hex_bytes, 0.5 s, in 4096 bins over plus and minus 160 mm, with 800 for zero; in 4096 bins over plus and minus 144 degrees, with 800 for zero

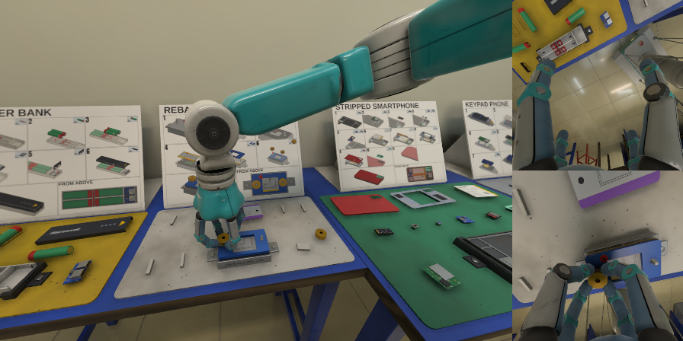R -63 265 241, 0 100 1, 63 1 -78, 19, tips 0 -15 123, 15 0 123, 0 18 122, -17 0 122. L -394 44 73, 0 100 0, 89 0 46, 126, tips 0 73 123, 73 0 123, 0 -73 123, -73 0 123. Base. Camera 313, 0 45 90, 100 0 0

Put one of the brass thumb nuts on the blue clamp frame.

8038188037F9808B8CF777F380280280D800803800800800800800800800800800800800800000800800800800800800800800800800800800800800800
